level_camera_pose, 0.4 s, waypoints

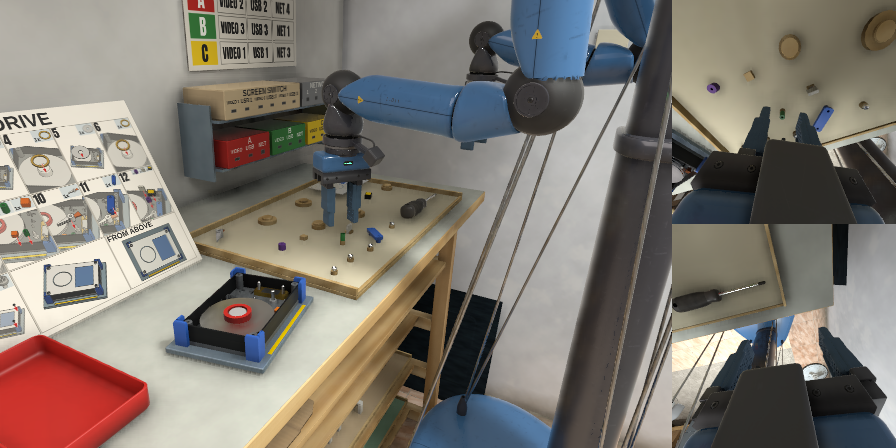R 331 207 1104, 0 100 0, 54 0 84, 94. L 14 300 821, 0 100 0, 91 0 43, 39. Base. Camera 360, 1 36 93, 100 -2 0
R583552526500600500554500584094 L504575455500600500591500543039 B500500500

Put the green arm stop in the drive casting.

R583552526500600500553500585094 L504580455500600500590500543016
